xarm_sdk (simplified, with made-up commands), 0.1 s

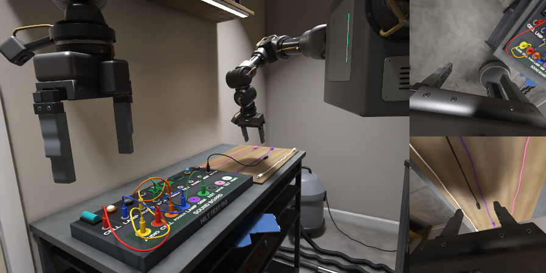R 360 -479 120, -14 -29 -95, 90 -44 0, 70. L 490 400 284, 0 0 -100, 0 -100 0, 110. Base. Camera 276 676 364, 26 -95 -19, -97 -25 -5
right.set_servo_cartesian([360.4, -479.4, 120.0, -179.8, 18.9, 64.2])
right.set_gripper_position(538)
left.set_servo_cartesian([489.8, 400.3, 283.5, -180.0, 0.0, 0.1])
left.set_gripper_position(850)
base.move(0.0, 0.0, 0.0)

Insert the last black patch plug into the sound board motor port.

right.set_servo_cartesian([336.4, -514.0, 105.8, -179.8, 31.4, 67.7])
left.set_servo_cartesian([490.0, 400.3, 284.4, -180.0, 0.0, 0.0])
